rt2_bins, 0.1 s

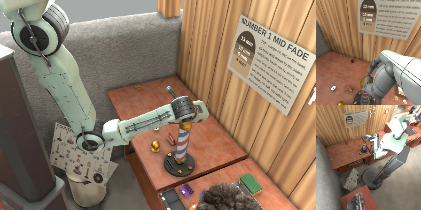R 470 -290 1091, 26 42 -87, 84 -54 0, 2, tips 22 41 128, 24 69 131, 8 53 82, -13 50 73. Base. Camera -323 -575 1836, 68 37 -64, 51 -86 5

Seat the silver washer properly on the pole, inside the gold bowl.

0 128 128 128 128 128 128 254 128 128 128 128 128 128 128 128 128 128 128 128 128 128 128
